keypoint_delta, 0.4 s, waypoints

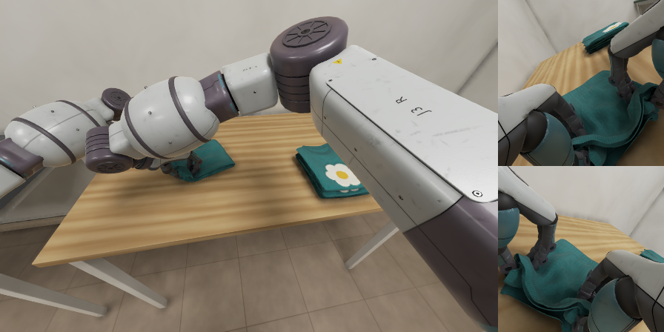R -231 424 435, 4 98 19, 74 -15 65, 13, tips 23 46 150, 30 76 152, 6 82 153. L -293 425 554, 16 99 -6, -94 13 -30, 14, tips 23 -45 150, 30 -78 153, 6 -81 152. Base. Head -10 42. Camera 1248, 0 67 74, 100 0 0

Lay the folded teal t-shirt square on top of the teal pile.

R501501502514499510495502493t501519494i499485496m500491497 L500503500520497507492500498t502481494i500514496m500509498 B500500500
